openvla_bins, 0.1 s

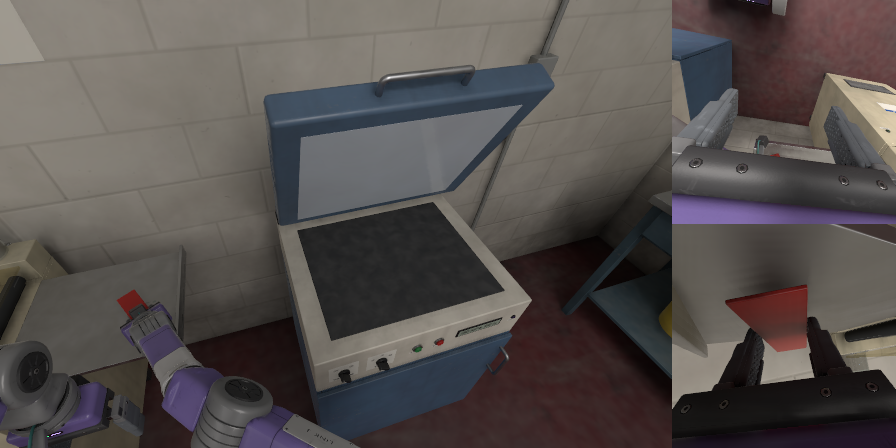R -505 243 850, -58 8 81, -67 51 -54, 47. L -364 327 503, 0 72 69, -96 20 -21, 94. Camera 812, 0 -72 -69

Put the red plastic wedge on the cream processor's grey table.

128 128 129 128 128 128 102 128 128 128 128 128 128 255
